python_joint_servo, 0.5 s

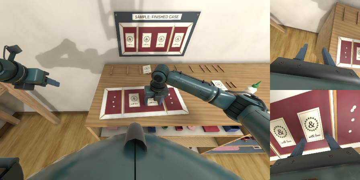R joints 57 30 -69 102 63 -98 61, 434 -101 17, 1 1 -100, 7 -100 -1, 69. L joints 104 91 -99 128 73 -70 41, 422 375 175, 51 1 -86, 1 -100 -1, 50. Torso joints 419. Base. Head 0 48. Camera 108 0 485, 67 0 -74, 0 -100 0
right.servo_j([1.003, 0.516, -1.204, 1.773, 1.099, -1.703, 1.058])
right.gripper.move(0.069)
left.servo_j([1.811, 1.582, -1.734, 2.233, 1.273, -1.218, 0.708])
left.gripper.move(0.050)
torso.move(0.419)
base.move(0.000, 0.000, 0.000)
head.move(0.001, 0.837)

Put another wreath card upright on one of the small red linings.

right.servo_j([1.110, 0.524, -1.185, 1.822, 1.211, -1.780, 1.108])
left.servo_j([1.810, 1.582, -1.735, 2.233, 1.271, -1.216, 0.709])
head.move(-0.001, 0.837)
